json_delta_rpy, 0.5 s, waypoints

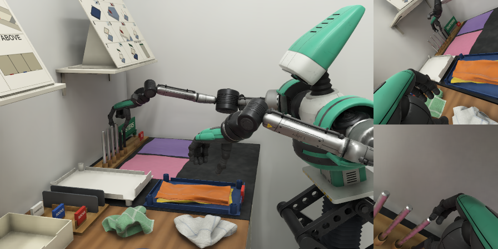R 793 -380 154, 21 -9 -97, 91 -34 23, 34, tips 14 22 124, 24 71 126, 7 71 125, -10 41 66, -21 39 59. L 471 255 210, 14 -21 -97, -58 78 -25, 41, tips 15 -19 124, 21 -75 125, 4 -75 125, -13 -75 122, -28 -77 110. Base. Camera 582 1177 556, -5 -97 -25, -100 5 0

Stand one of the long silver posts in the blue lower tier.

{"right": {"position": {"x": 7.1, "y": 19.7, "z": -16.0}, "thumb": {"thumb_x": 0.1, "thumb_y": -0.3, "thumb_z": 0.0}, "index": {"index_x": 0.0, "index_y": 0.1, "index_z": 0.0}, "middle": {"middle_x": 0.0, "middle_y": -0.9, "middle_z": 0.0}, "ring": {"ring_x": 0.0, "ring_y": 0.0, "ring_z": 0.1}, "little": {"little_x": -0.6, "little_y": 0.3, "little_z": -0.8}}, "left": {"position": {"x": 0.9, "y": -1.0, "z": 0.8}, "thumb": {"thumb_x": -0.8, "thumb_y": -1.1, "thumb_z": 0.0}, "index": {"index_x": 0.0, "index_y": 0.5, "index_z": 0.0}, "middle": {"middle_x": 0.0, "middle_y": -0.1, "middle_z": 0.0}, "ring": {"ring_x": 0.0, "ring_y": 0.6, "ring_z": 0.0}, "little": {"little_x": 0.0, "little_y": 0.2, "little_z": 0.0}}, "base": {"forward": -0.2, "left": 0.0, "turn_left": 0.0}}
